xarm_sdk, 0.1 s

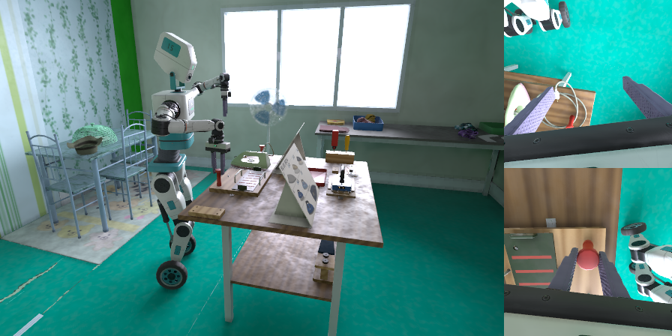R 334 -376 108, 0 0 -100, -90 44 0, 38. L 334 361 310, 0 0 -100, 0 100 0, 128. Base. Camera 479 -2008 679, 2 95 -32, 100 -2 0
right.set_servo_cartesian([333.6, -375.8, 107.5, 179.9, -0.1, -116.1])
right.set_gripper_position(252)
left.set_servo_cartesian([334.0, 361.1, 310.0, -180.0, -0.2, -179.9])
left.set_gripper_position(850)
base.move(0.0, 0.0, 0.0)

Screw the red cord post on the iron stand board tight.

right.set_servo_cartesian([333.8, -376.5, 107.5, 180.3, -0.4, -121.1])
right.set_gripper_position(338)
left.set_servo_cartesian([334.3, 361.1, 309.9, -180.0, -0.2, -179.9])
base.move(0.0, 0.1, 0.0)
